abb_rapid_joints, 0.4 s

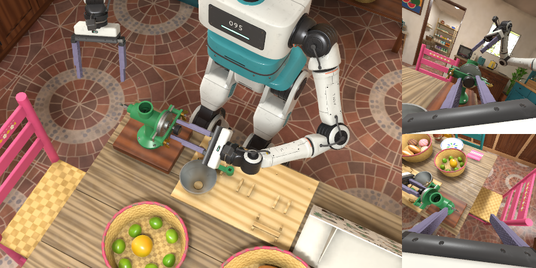R joints 64 61 -28 114 -94 102 19, 476 -288 278, 43 25 -87, 44 -90 -5, 128. L joints 26 34 -36 99 -58 49 -44, 457 -17 164, 10 -99 -2, -85 -10 52, 41. Torso joints 315. Base. Camera 1127 525 1664, -41 -27 -87, -55 84 -1
T_ROB_R: MoveAbsJ [64.4,61.4,-28.2,114.2,-93.7,101.5,18.9], vmax, fine, tool0;
T_ROB_R: g_MoveTo 128.0;
T_ROB_L: MoveAbsJ [26.3,33.8,-36.3,99.4,-58.2,49.3,-43.8], vmax, fine, tool0;
T_ROB_L: g_MoveTo 40.6;
Set_torso [314.8];
Set_base [0.0,0.0,0.0];

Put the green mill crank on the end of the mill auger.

T_ROB_R: MoveAbsJ [71.0,53.9,-39.0,121.1,-97.3,100.4,31.7], vmax, fine, tool0;
T_ROB_R: g_MoveTo 69.4;
T_ROB_L: MoveAbsJ [23.6,45.9,-33.5,107.8,-59.0,47.0,-37.0], vmax, fine, tool0;
Set_torso [316.5];
